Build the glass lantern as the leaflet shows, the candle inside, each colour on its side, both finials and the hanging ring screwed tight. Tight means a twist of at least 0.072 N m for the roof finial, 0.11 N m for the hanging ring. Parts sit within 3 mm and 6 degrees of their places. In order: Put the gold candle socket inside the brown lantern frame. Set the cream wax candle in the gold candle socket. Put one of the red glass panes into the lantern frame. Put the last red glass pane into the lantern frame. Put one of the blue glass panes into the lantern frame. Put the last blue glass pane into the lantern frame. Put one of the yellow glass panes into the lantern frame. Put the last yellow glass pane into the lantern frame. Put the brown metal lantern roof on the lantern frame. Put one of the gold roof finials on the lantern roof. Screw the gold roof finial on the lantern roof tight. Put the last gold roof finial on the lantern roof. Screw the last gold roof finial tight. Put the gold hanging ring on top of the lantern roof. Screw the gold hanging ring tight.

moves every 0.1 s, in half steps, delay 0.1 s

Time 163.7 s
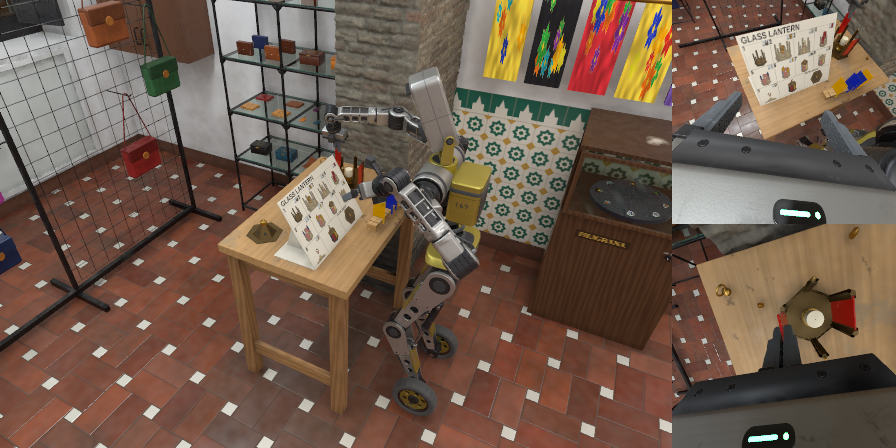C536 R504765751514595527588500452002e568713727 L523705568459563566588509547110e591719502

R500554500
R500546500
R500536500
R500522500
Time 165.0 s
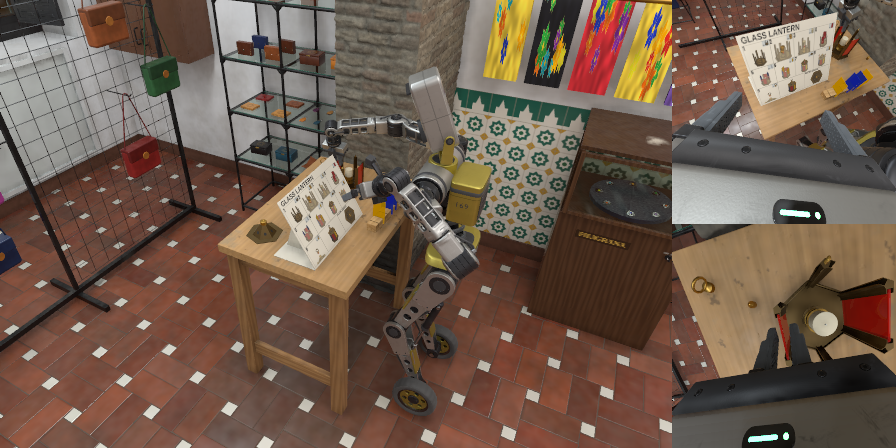C536 R504779751514595527588500452018e568719727 L523705568459563566588509547110e591719502

hold
hold
R500488500
R500474500
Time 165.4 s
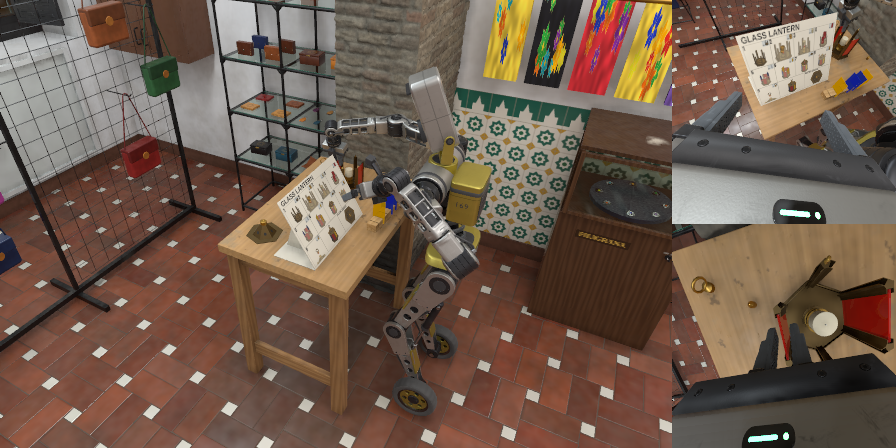C536 R504778751514595527588500452018e568719727 L523705568459563566588509547110e591719502

R504458498498498499500
R509450492498494499506
R519458479497484498500e531466523
R532476465494476499500e543474534
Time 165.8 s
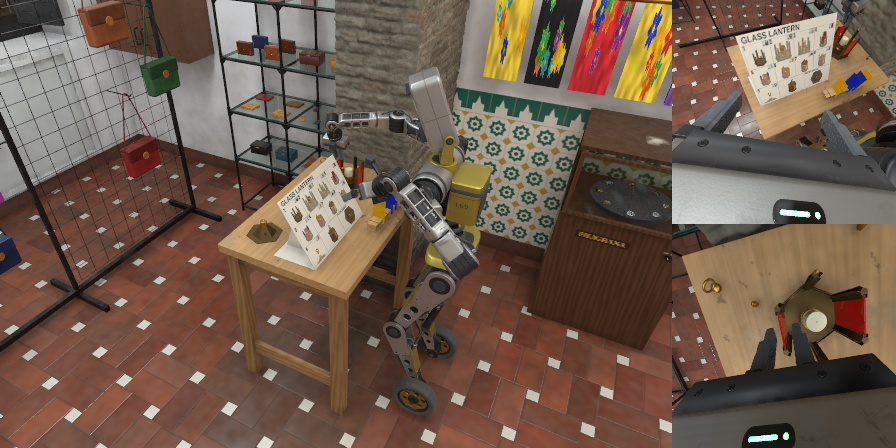C536 R507769748513596526591499458024e571713730 L523705568459563566588508547110e591718502

R541488457494470499500
R546494453492466498500
R548496449490464497500
R548496449492464498500
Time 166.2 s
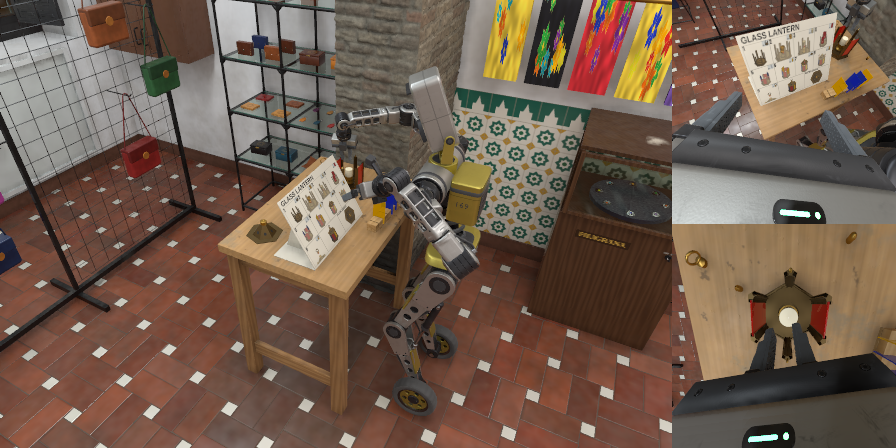C536 R516767738508597524598496482024e583710738 L523705568459563566588509547110e591719502

R548498449492464498500
R548498449490464497500
R548498449490464497500
R548496449490464497500
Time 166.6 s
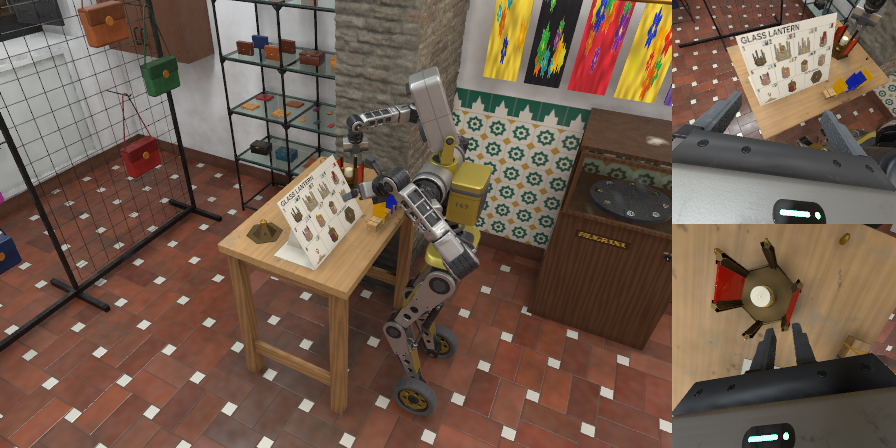C536 R526766728504598520600495507024e590710742 L523705568459563566588509547110e591719502

R548496449492466498500
R548498449492466498500
R548498449490464497500
R548496449490464497500
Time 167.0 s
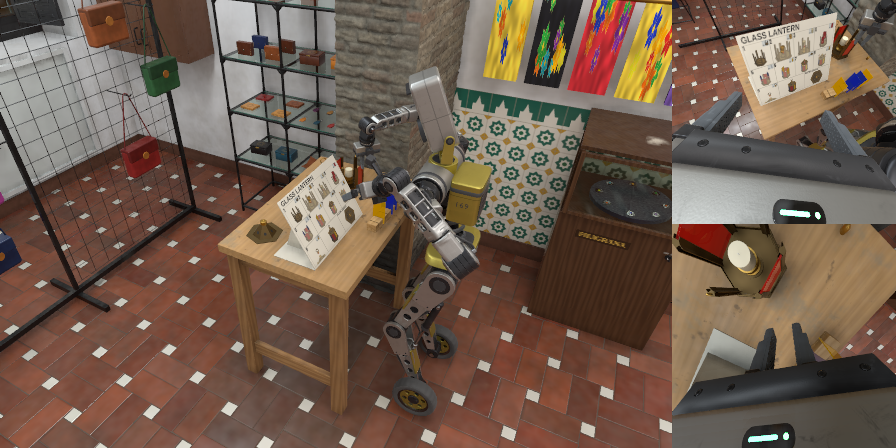C536 R538765716500599514593495537024e600711745 L523705568459563566588509547110e591718502

R549496447492464498500e525494505
R548496449492464498500
R550496450493466496500
R548498449492466498500
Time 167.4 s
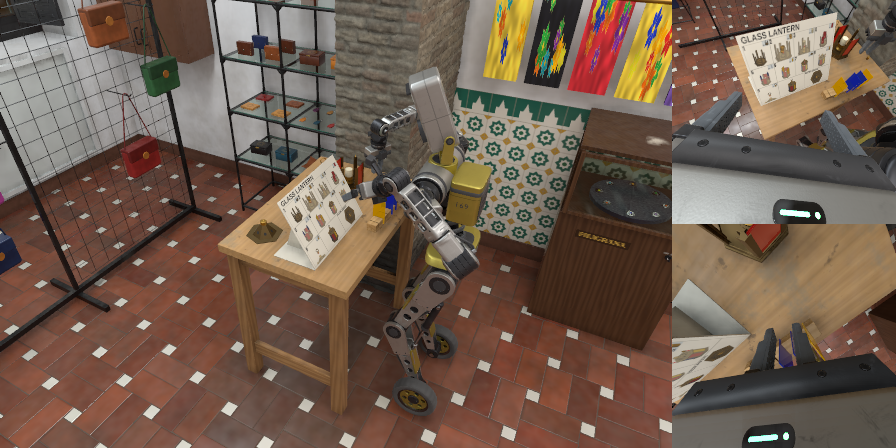C536 R549764705499600508579496561024e605710746 L523705568459563566588509547110e591719502

R548498449490464497500
R548498449490464497500
R545498454492468498500
R538502462495474497500
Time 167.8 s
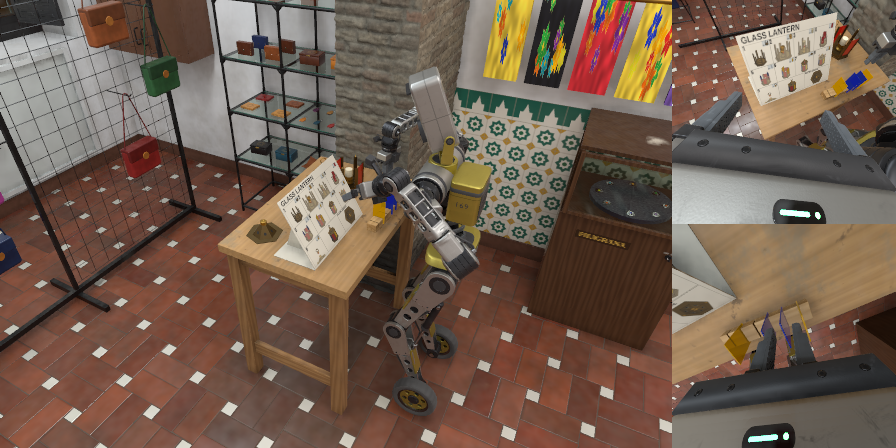C536 R560764694499600502560499580024e608711747 L523705568459563566588509547110e591719502

R524510475497482498500
R512516486497490498500
R506518494
R501516498
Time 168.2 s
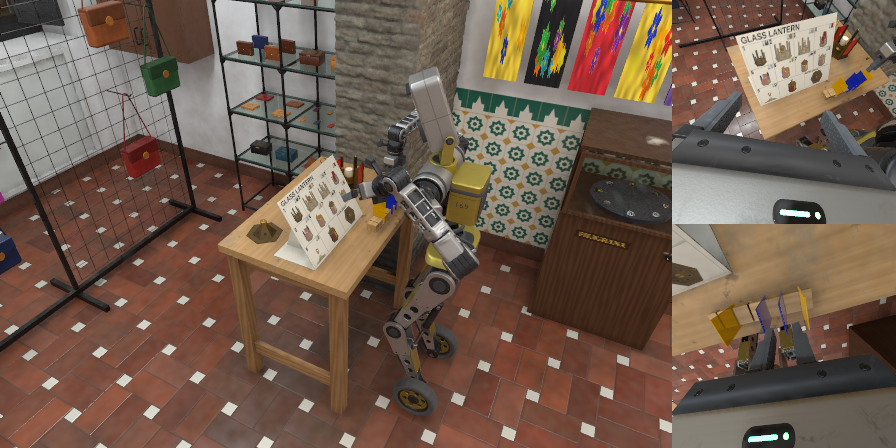C536 R564767690500600500552500585024e608712747 L523705568459563566588509547110e591719502

hold
hold
hold
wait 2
R500508500
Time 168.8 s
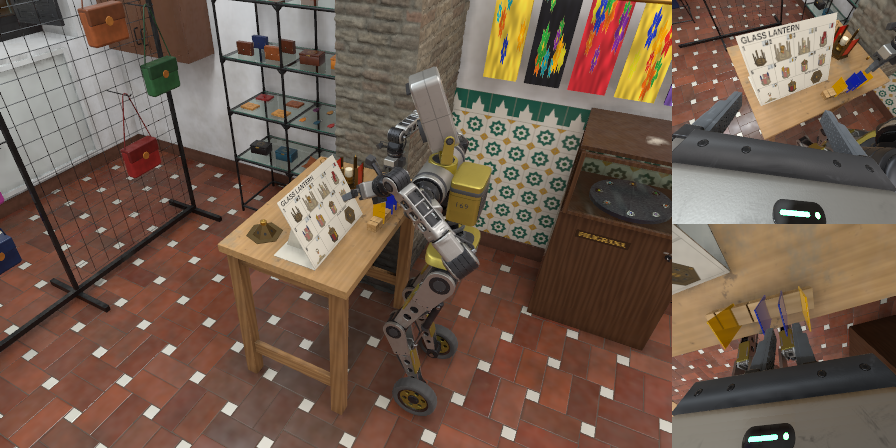C536 R564768690500600500553500585024e607713747 L523705568459563566588509547110e591719502

R499518502
R499530502e498506499
R500540500
R500542500
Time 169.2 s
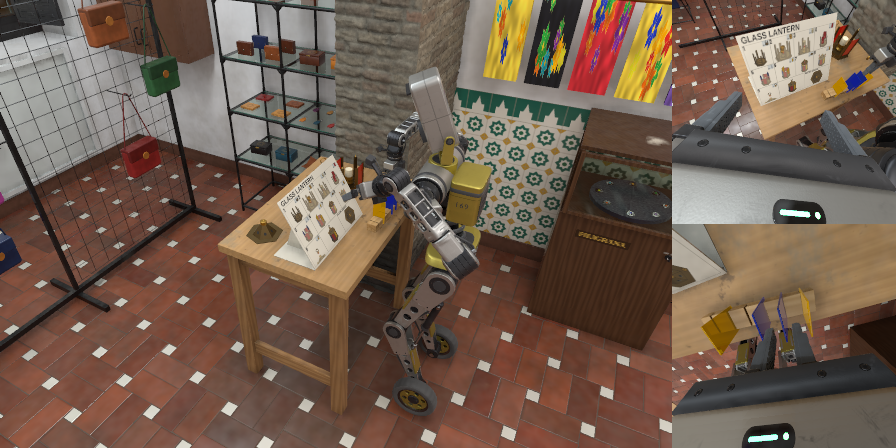C536 R563773690500600500553500585024e607714747 L523706568459563566588509547110e591719502

R500538500
R499526502
R497514501
R500506500
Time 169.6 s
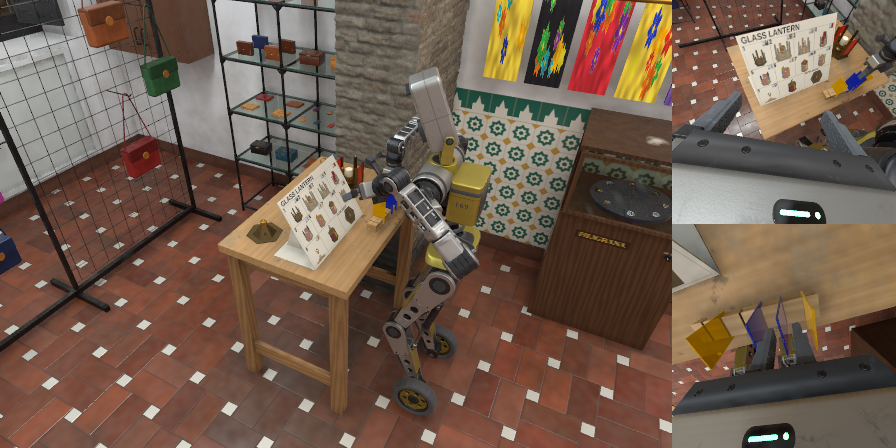C536 R563780690500600500553500585024e607718747 L523705568459563566588509547110e591719502

R500502500
hold
R500500500500500500476
hold
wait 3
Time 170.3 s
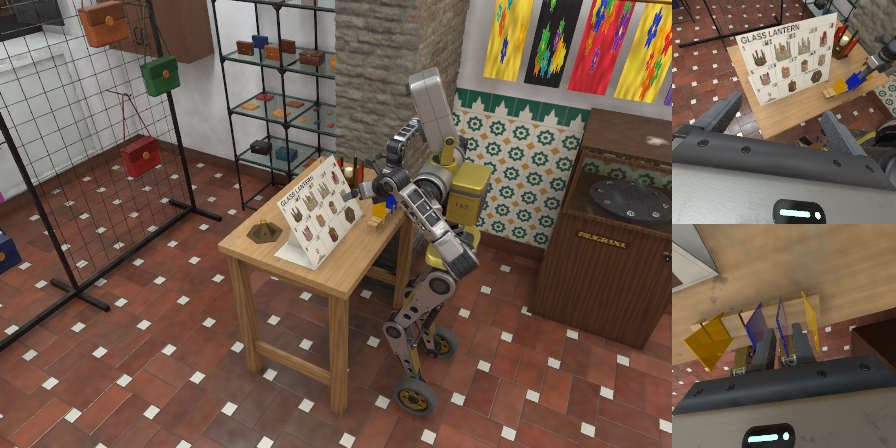C536 R563781690500600500553500585024e607718747 L523705568459563566588509547110e591719502

hold
hold
hold
R500484500
R500464500
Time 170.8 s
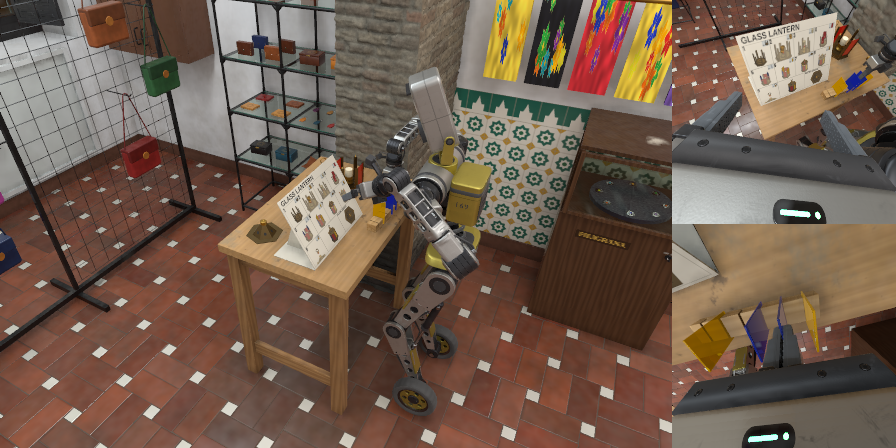C536 R563780690501600500553500585002e607717747 L523705568459563566588509547110e591719502

R496440502500498500500
R492422507500496500500
R475426520500490500500
R457440535500484500500
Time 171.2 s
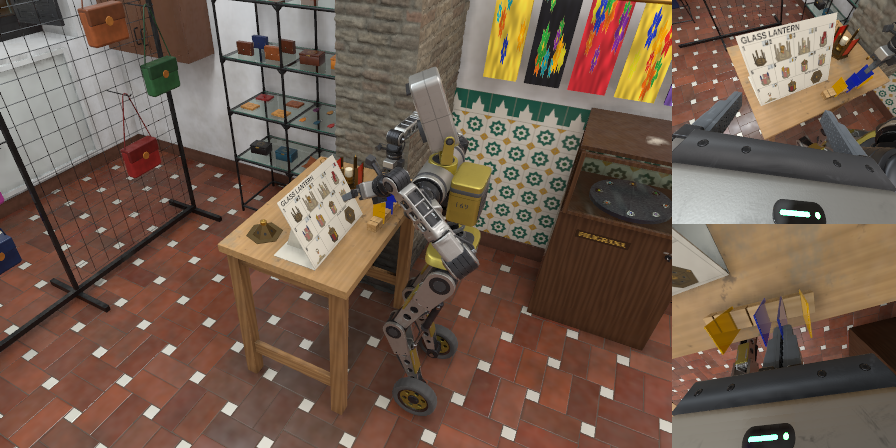C536 R562766692500600500551500586002e608711747 L523705568459563566588509547110e591719502

R440456551500480500500e491478495
R431466559500476500500e484486495
R427468562500474500500e473494494
R427468562502472501500e470490492
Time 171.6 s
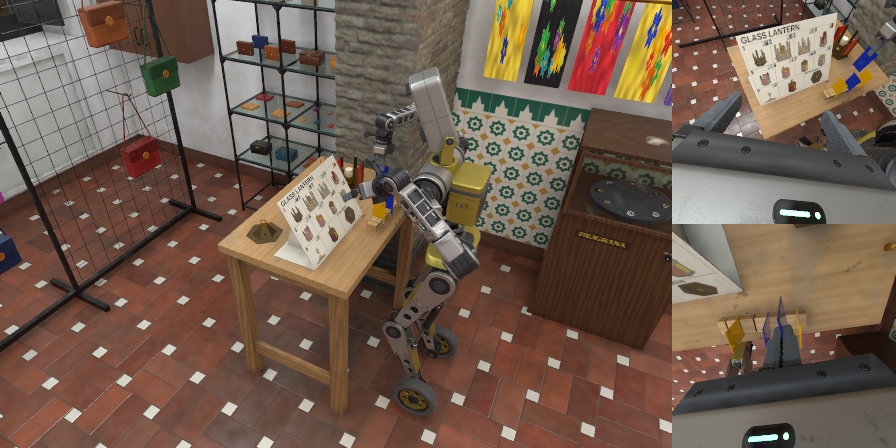C536 R548756703501600499536500593002e604708746 L523705568459563566588509547110e591718502

R427470562502472501500
R425470561502474501500
R424468563502474501500
R427470562502474501500
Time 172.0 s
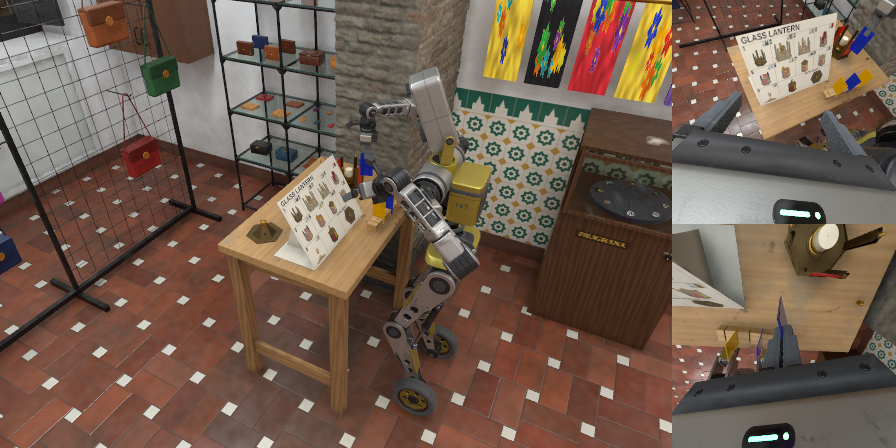C536 R532749716501600500516500599002e595706743 L523705568459563566588509547110e591719502

R436476555501476503500
R446484545502480501500
R464498530502488501500
R482512515502494501500
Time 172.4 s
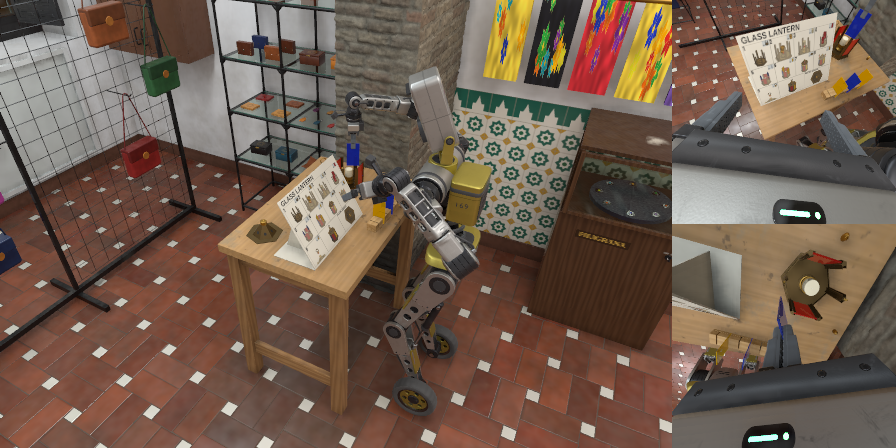C536 R518744727501600500499500600002e587705739 L523705568459563566588509547110e591719502

R494516506
R499514502
R500508500
hold
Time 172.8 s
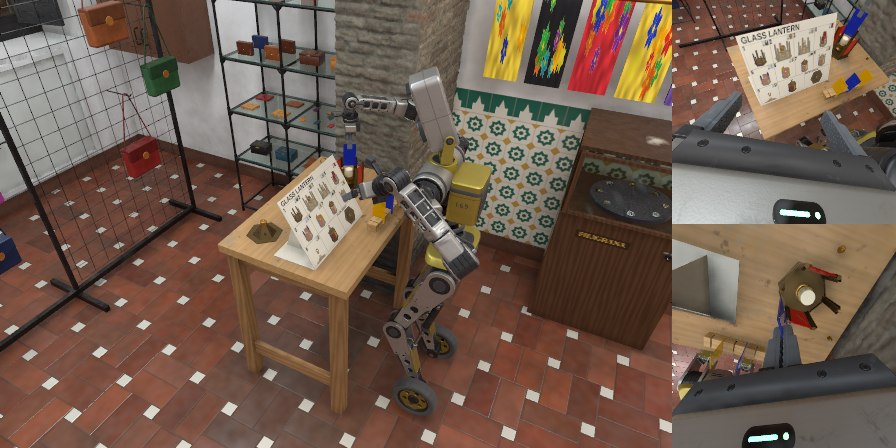C536 R517747728500600500497500600002e587706739 L523705568459563566588509547110e591719502

R500500500
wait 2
R500502500
R500504500
R500508500
R500510500
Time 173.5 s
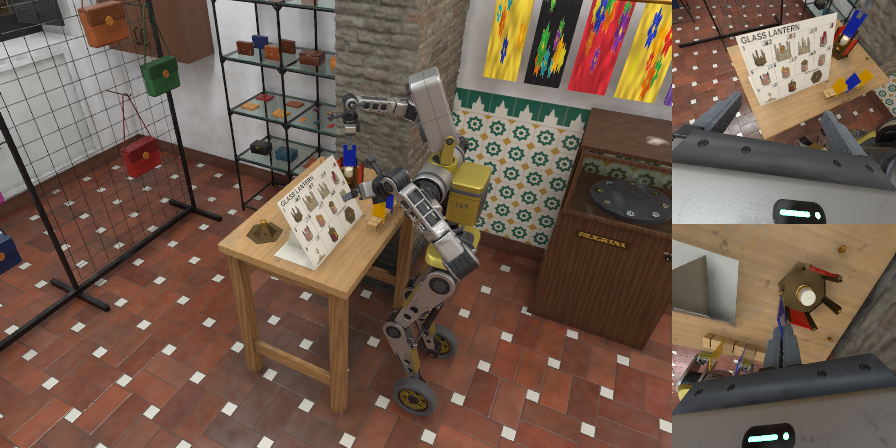C536 R517748728500600500497500600002e587706740 L523705568459563566588509547110e591719502

R502510501
R502508501
R500510500
R500510500
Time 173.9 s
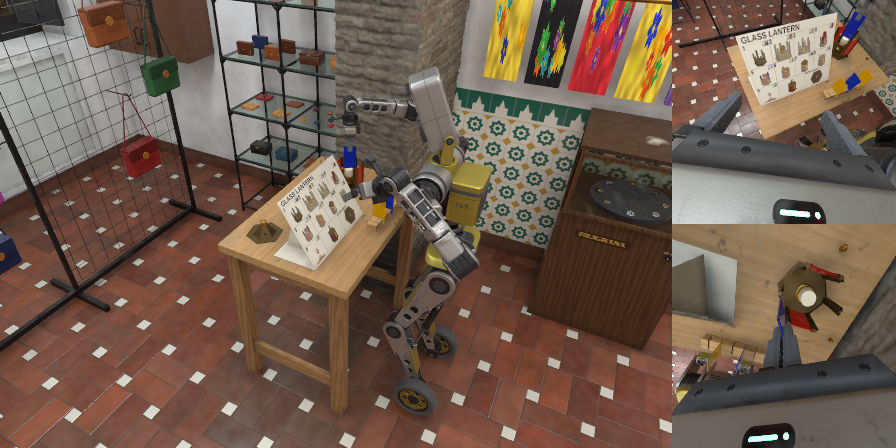C536 R517750729500600500497500600002e587708740 L523705568459563566588509547110e591719502

R500510500
R500508500
R500506500
hold
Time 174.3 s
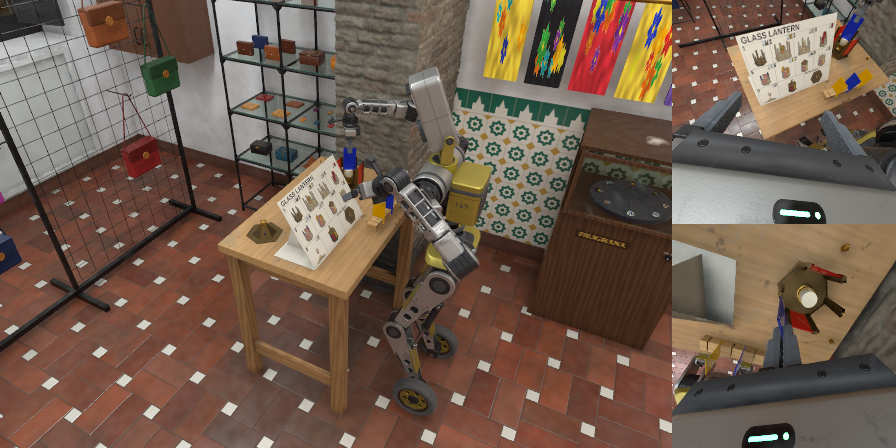C536 R517753729500600500497500600002e587708740 L523705568459563566588509547110e591719502

hold
hold
R500508500
R500518500
R500536500
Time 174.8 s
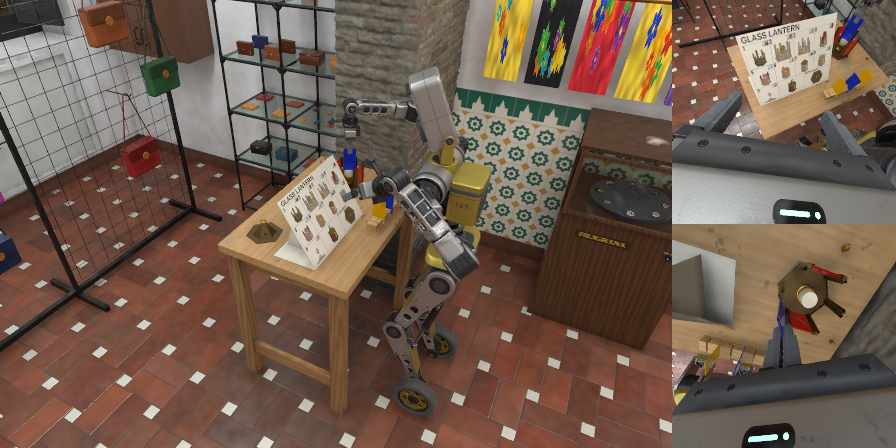C536 R517754729500600500497500600002e588709740 L523705568459563566588509547110e591719502

R500550500
R500556500
R500556500
R500556500
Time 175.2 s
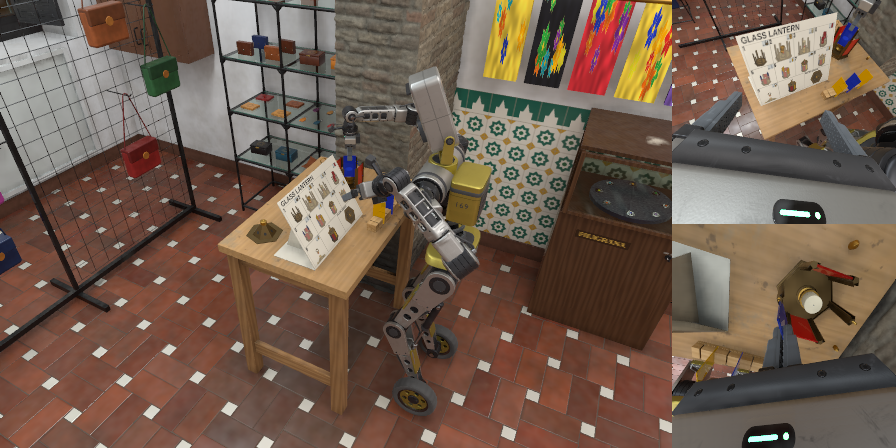C536 R517765729500600500497500600002e588714741 L523705568459563566588509547110e591719502

R500556500
R500548500e500510500
R500536500e500506500
R498522499
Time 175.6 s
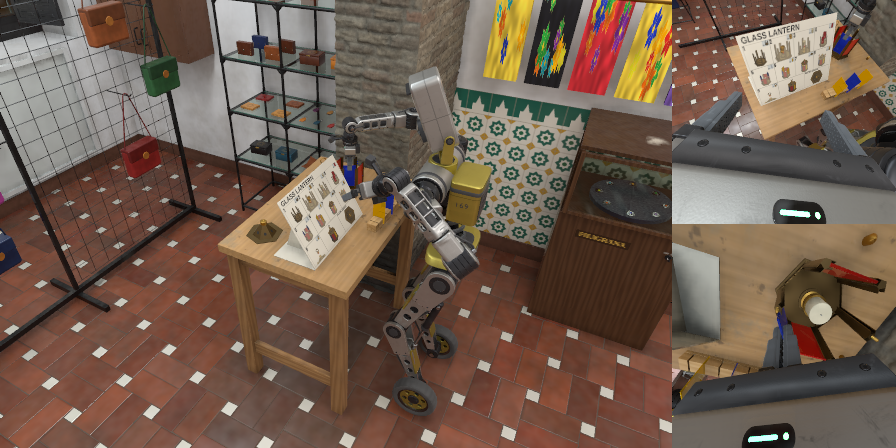C536 R517775729501600500497500600002e588717741 L523705568459563566588509547110e591719502

R500514500
hold
hold
hold
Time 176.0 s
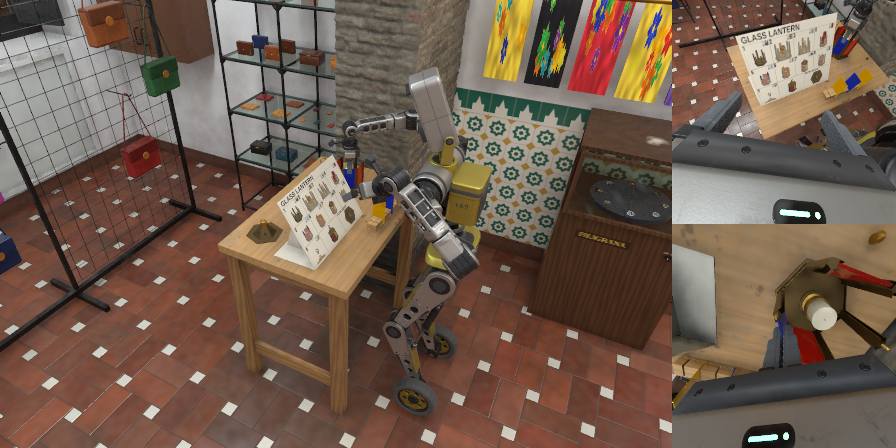C536 R517779729500600500497500600002e588719741 L523705568459563566588509547110e591719502

R500500500500500500516
hold
hold
hold
hold
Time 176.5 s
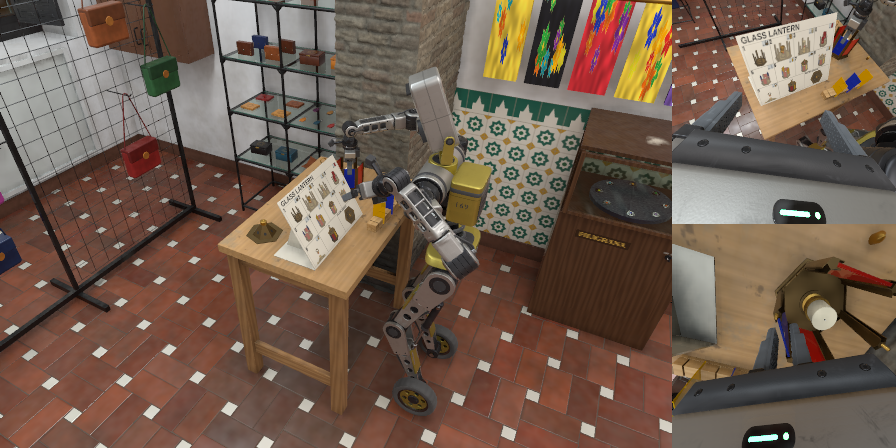C536 R517779729500600500497500600018e588719741 L523705568459563566588509547110e591719502

hold
R500488500
R501476498
R503460495500502500500
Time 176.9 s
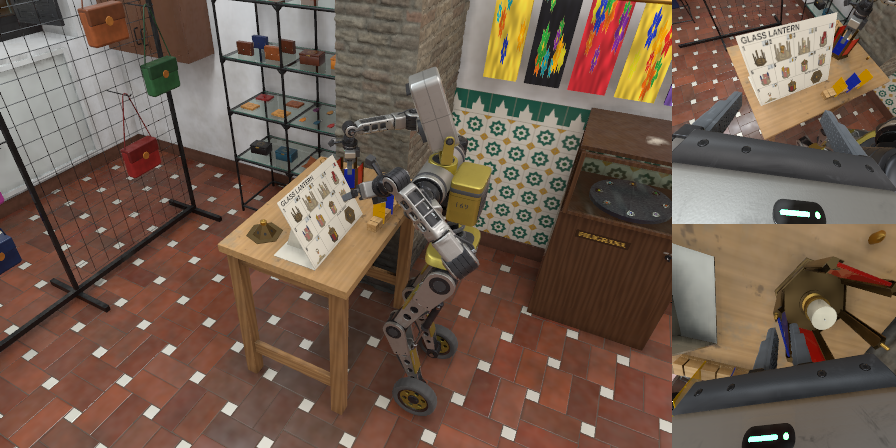C536 R517778729500600500497500600018e588718741 L523705568459563566588509547110e591719502

R509452489498504499506
R523458472500510500500
R540470454500516500500
R552482438500522500500
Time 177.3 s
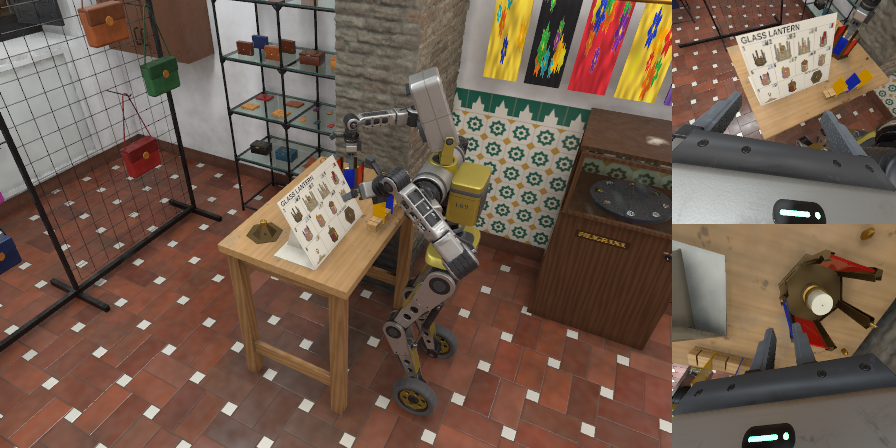C536 R520769725500600500501500600024e590715742 L523706568459563566588509547110e591719502

R560490428500526500500
R564494426498526499500
R565494424498526499500
R565494424499528497500
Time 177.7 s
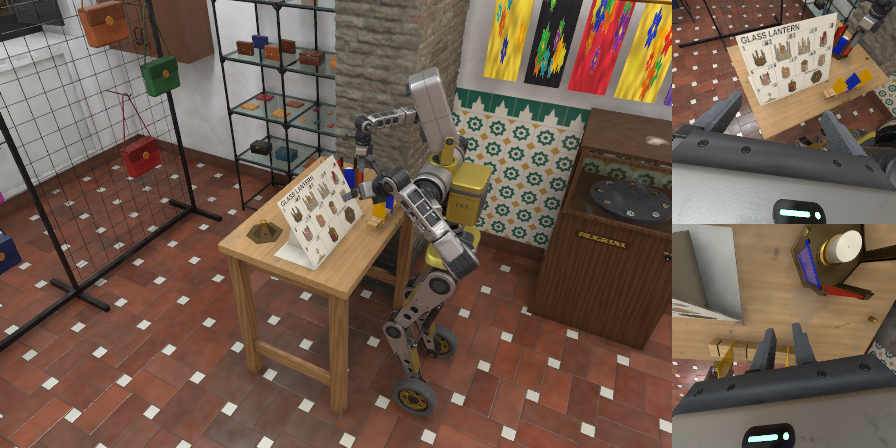C536 R533766711500600500519500598024e596713744 L523705568459563566588509547110e591719502

R565494424499528497500e506488501
R565494424500526500500e501484498
R564494426500526500500
R555498433498524499500
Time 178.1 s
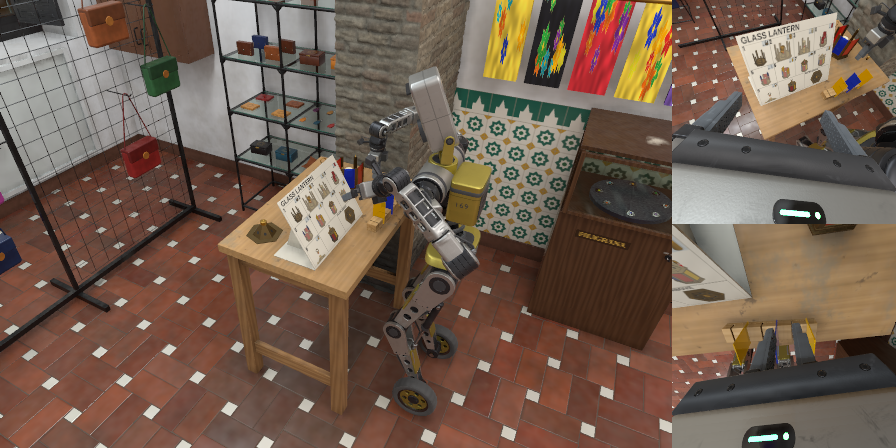C536 R547764694500600501539500592024e598711745 L523706568459563566588509547110e591719502

R544502444498520499500
R530510464498512499500
R514516483
R506518494
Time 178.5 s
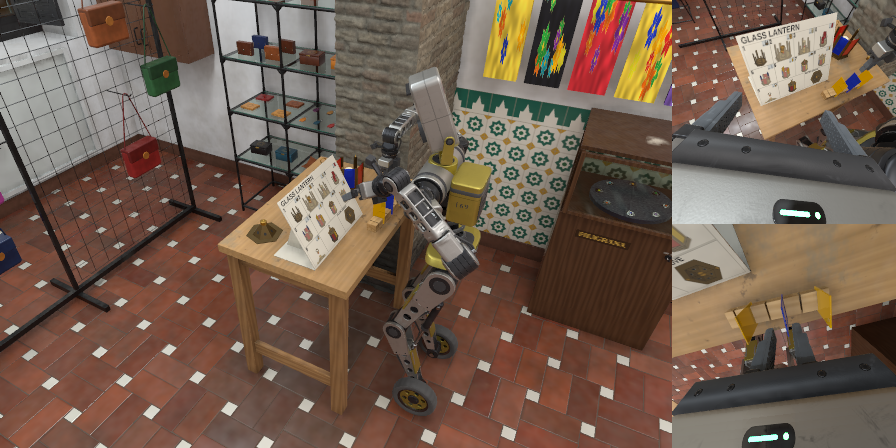C536 R558765682500600500553500585024e595711744 L523705568459563566588509547110e591719502

R501514498
R500508500
hold
R500500500500502500500
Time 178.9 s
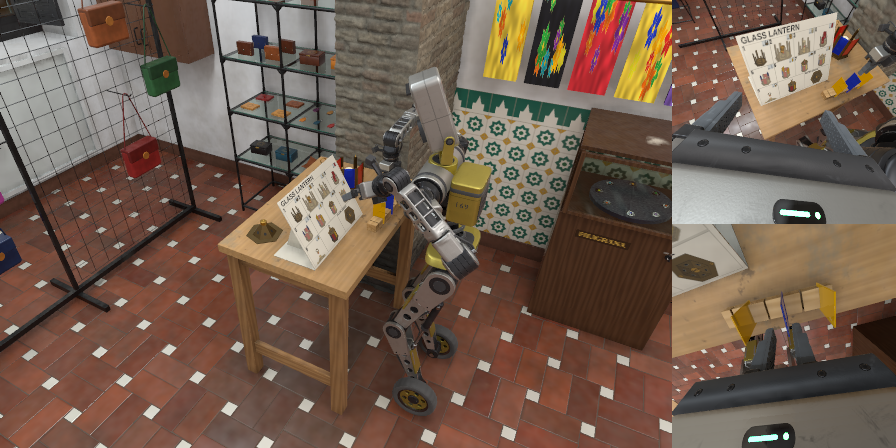C536 R558768682500600500552500585024e595712744 L523705568459563566588509547110e591719502

hold
hold
R500508500
R500516500
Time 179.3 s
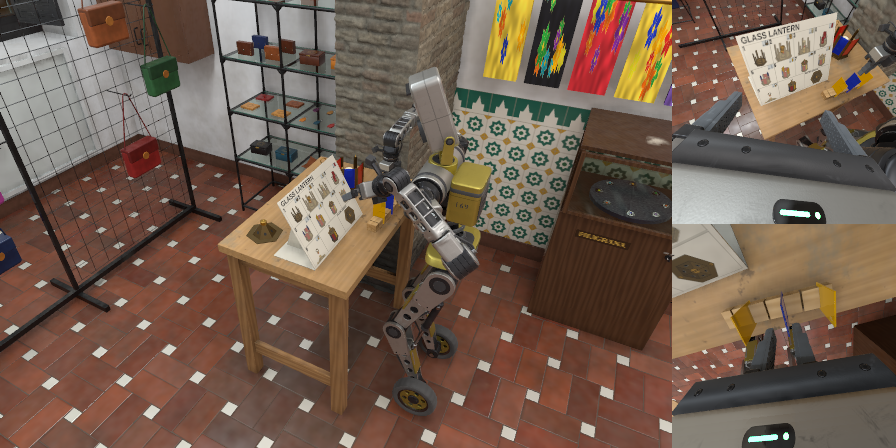C536 R558768682500600500553500585024e595712744 L523705568459563566588509547110e591719502

R500530500
R502542501
R501542503
R501536503
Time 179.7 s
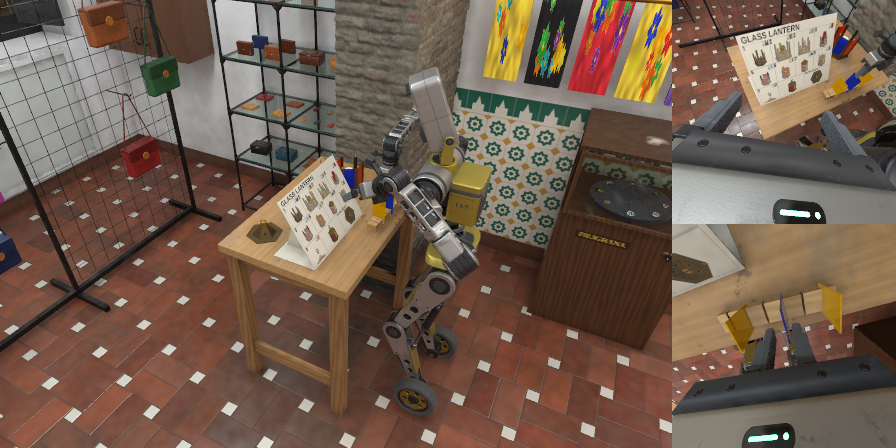C536 R558776682500600500553500585024e595716744 L523705568459563566588509547110e591719502

R502526501
R500516500
hold
hold
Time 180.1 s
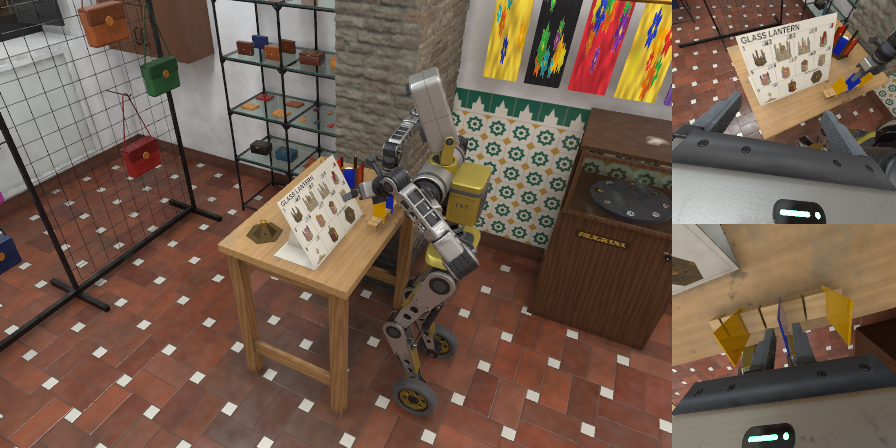C536 R558781682500600500553500585024e595719744 L523705568459563566588509547110e591719502

R500500500500500500476
hold
hold
hold
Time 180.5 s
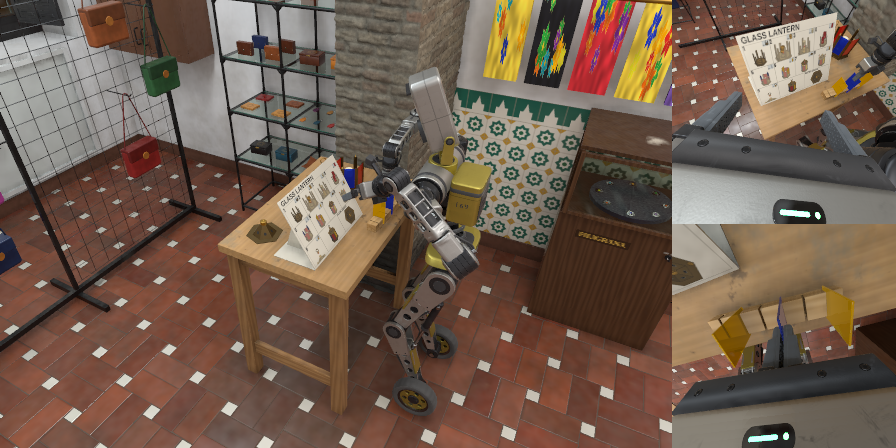C536 R558781682500600500553500585002e595719744 L523705568459563566588509547110e591719502

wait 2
R500482500
R500462500e502474501
R498438503e506462501
R493422512500498500500e512458500
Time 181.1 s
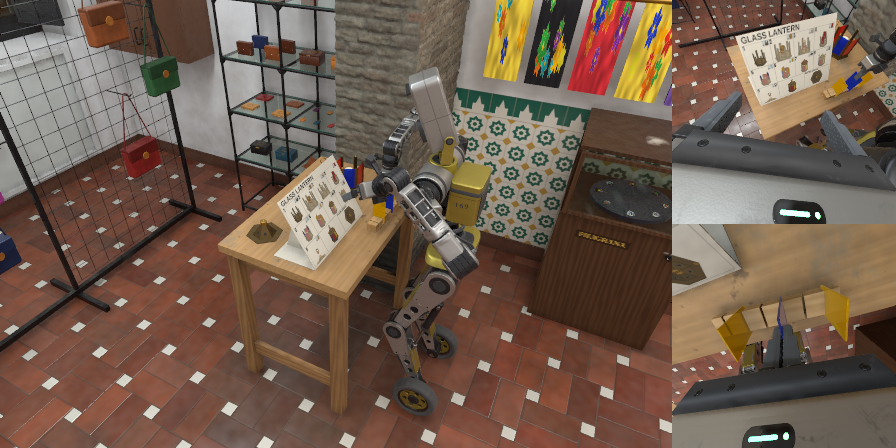C536 R558777682500600500553500585002e595716744 L523705568459563566588509547110e591718502

R484426532500492500500
R472442553500488500500
R461458572501486498500
R455468582501484498500
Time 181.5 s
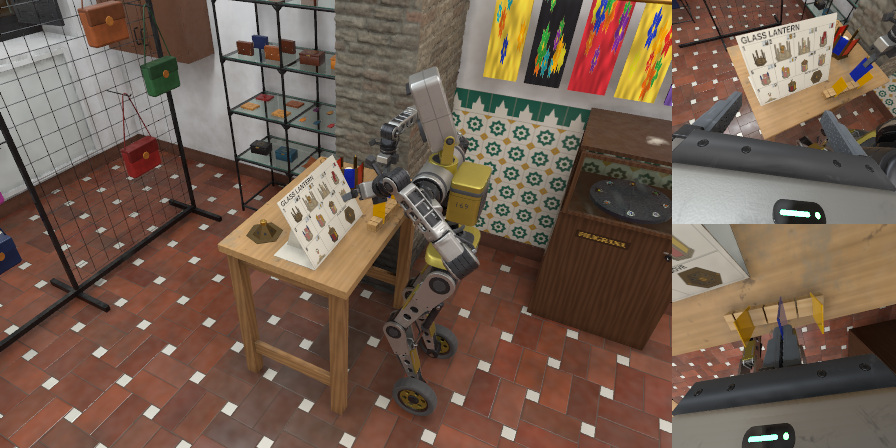C536 R554761689500600500549500587002e600709745 L523705568459563566588509547110e591719502

R453470586500482500500
R453470589502482501500
R453470589502482501500
R452472588502482501500
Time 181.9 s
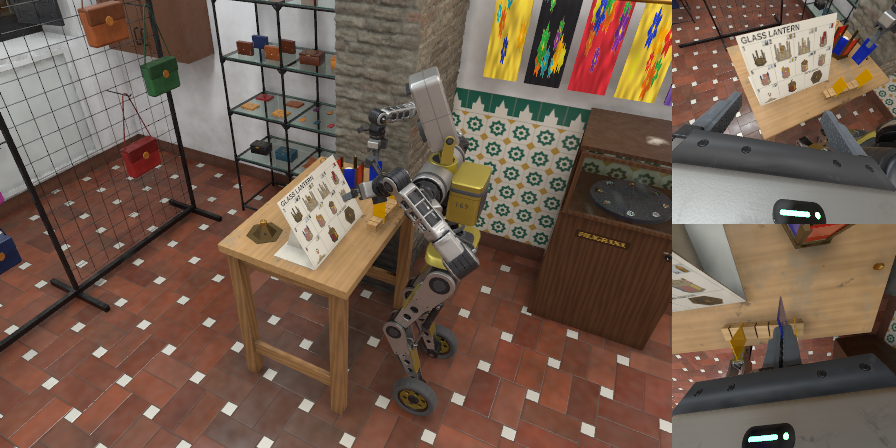C536 R544754708501600499537500593002e604709746 L523705568459563566588509547110e591719502

R452472588502482501500
R453470586502480501500
R453470586502480501500e475482490
R450470587502482501500
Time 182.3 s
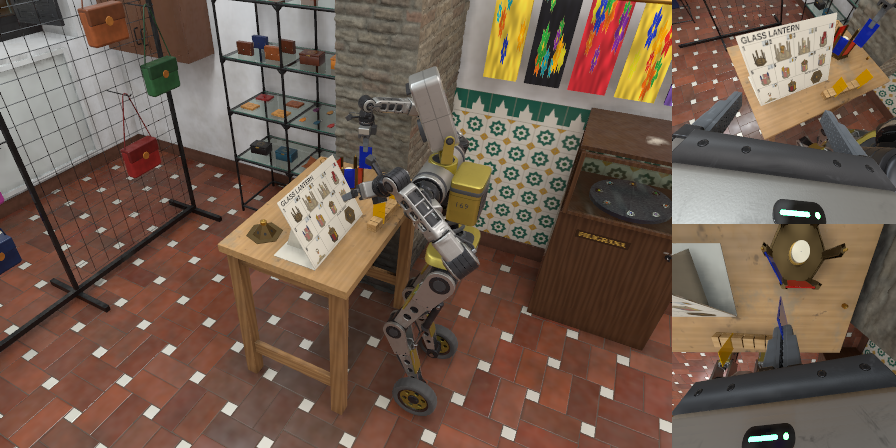C536 R532747729501600499521501598002e600707745 L523705568459563566588509547110e591719502

R450470587502482501500
R453472586502482501500
R457478579502484501500
R461486567502486501500
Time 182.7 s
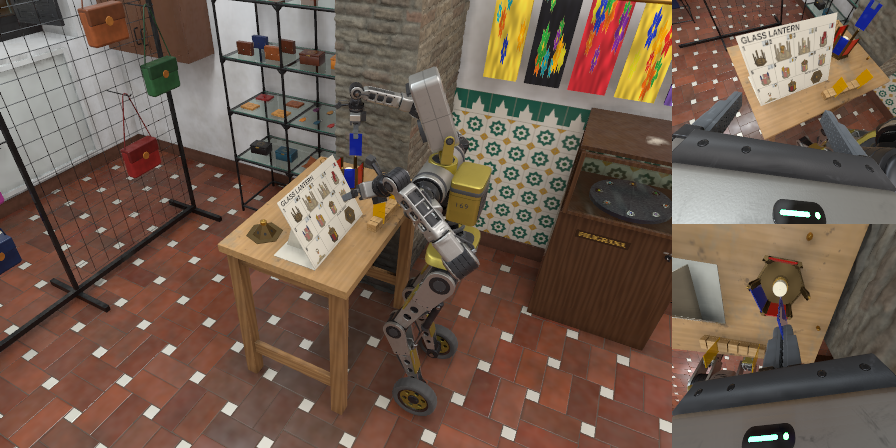C536 R523741746501600499509501600002e592704742 L523705568459563566588509547110e591719502

R472498548504488500500
R482510531504490500500
R489520515502492501500
R495526504500494500500
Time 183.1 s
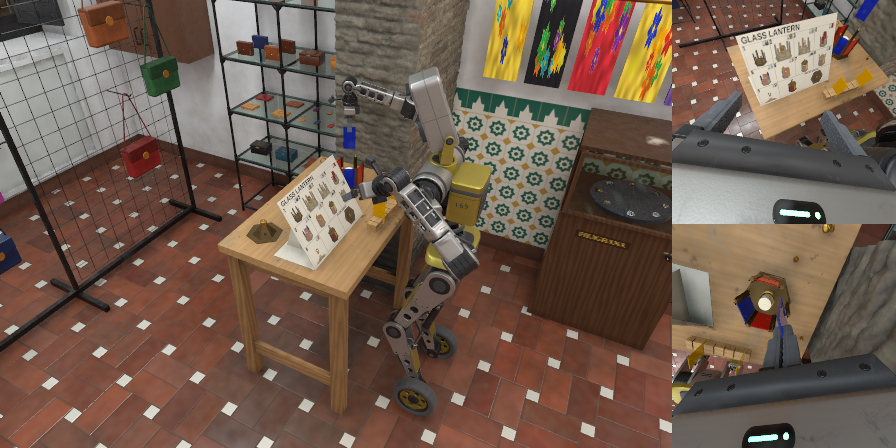C536 R517740757501600500499500600002e583704737 L523705568459563566588509547110e591719502

R500526500
R500524500
R500520500
R500516500
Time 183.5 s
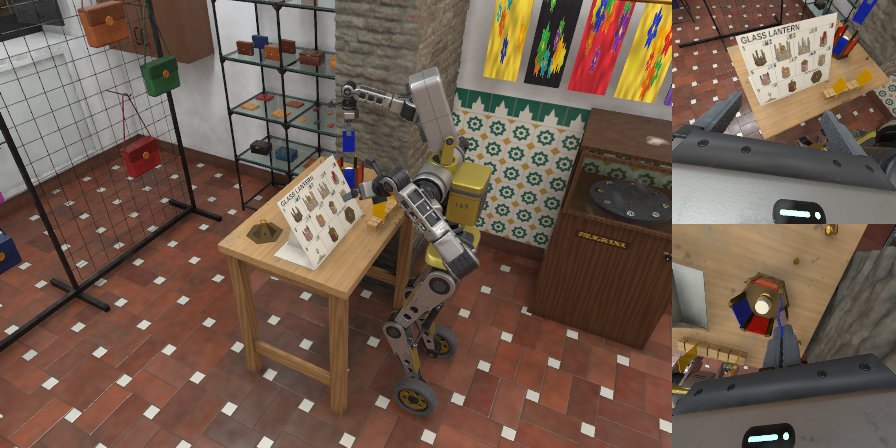C536 R516745757501600500497500600002e584706738 L523705568459563566588509547110e591719502

R500508500
hold
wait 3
R500502500
R500504500
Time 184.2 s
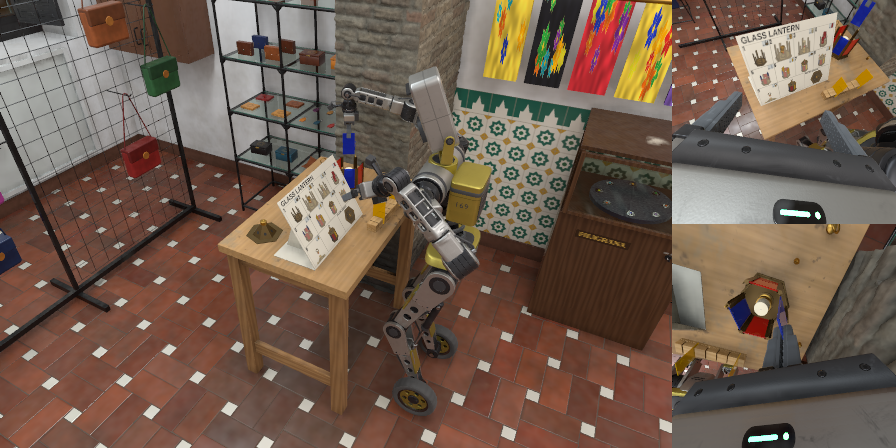C536 R516748757501600500497500600002e584707738 L523705568459563566588509547110e591719502

R500508500
R500510500
R500510500
R500510500
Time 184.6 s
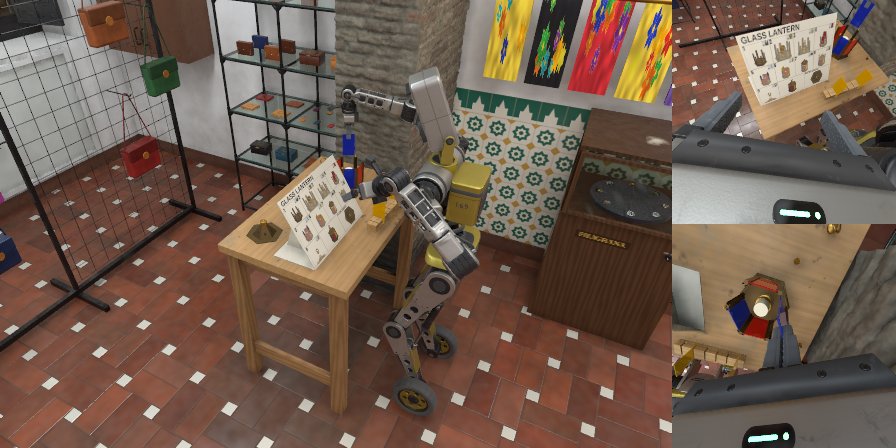C536 R516750758501600500497500600002e584708738 L523705568459563566588509547110e591719502

R500510500
R500510500
R500508500
R500508500
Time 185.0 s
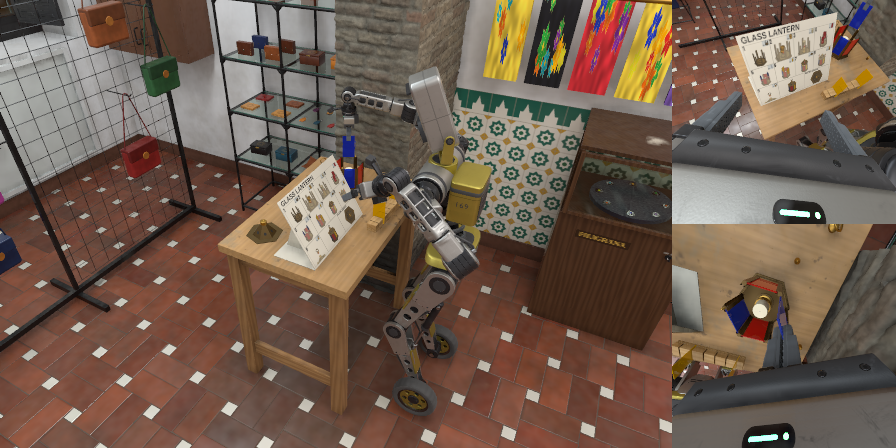C536 R516752757501600500497500600002e584709739 L523705568459563566588509547110e591719502

R500506500
hold
hold
hold
R500508500
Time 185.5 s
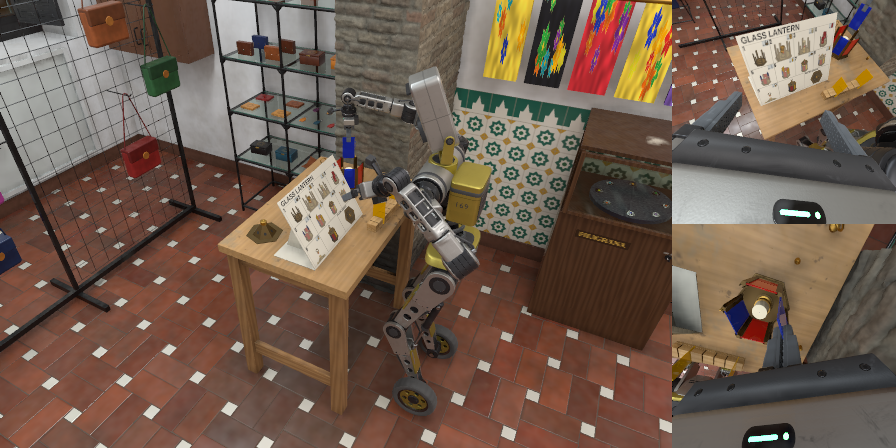C536 R516753757501600500497500600002e585709739 L523705568459563566588509547110e591719502

R500520500
R500536500
R500548500
R500556500
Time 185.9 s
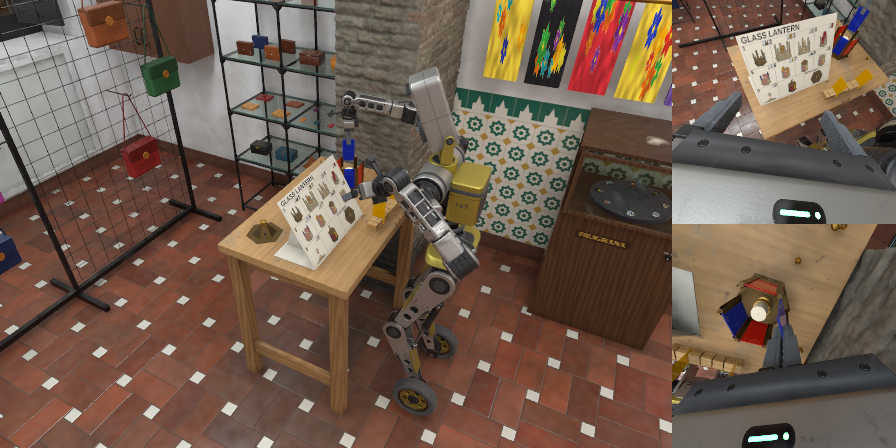C536 R516757758501600500498500600002e585711739 L523705568459563566588509547110e591719502

R500558500
R500558500
R500554500
R500546500
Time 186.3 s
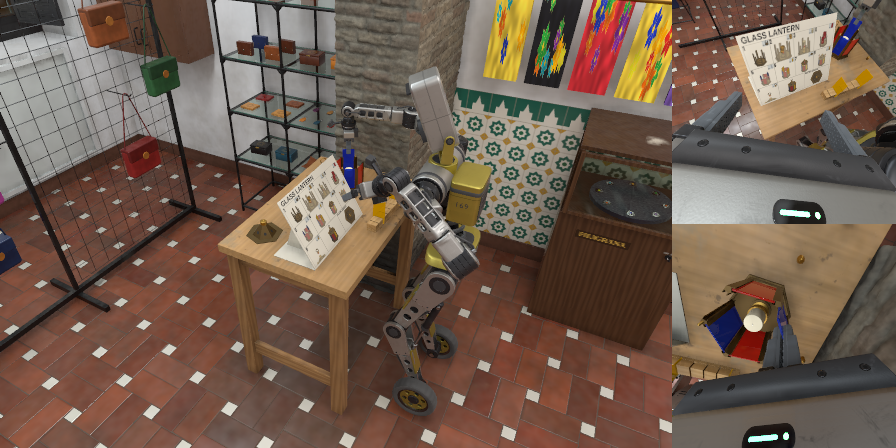C536 R516770758501600500497500600002e586717740 L523705568459563566588509547110e591719502

R500536500
R500524500
R500512500
R500504500
